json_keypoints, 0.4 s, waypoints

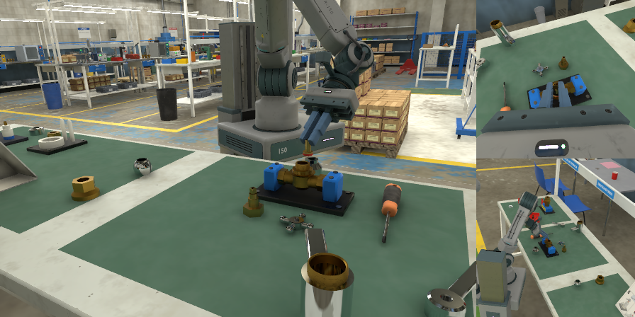R 454 -232 129, 17 -74 -65, -98 -22 0, 10. Base. Camera 964 -731 325, -80 51 -32, 54 84 -4
{"arm": {"points": [434.2, -143.2, 206.4, 469.0, -229.1, 128.7, 439.4, -235.7, 128.6]}, "base": [0.0, 0.0, 0.000]}

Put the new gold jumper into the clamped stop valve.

{"arm": {"points": [436.7, -160.9, 195.4, 466.8, -248.0, 117.9, 447.3, -252.4, 117.8]}, "base": [-0.2, 0.0, 0.000]}
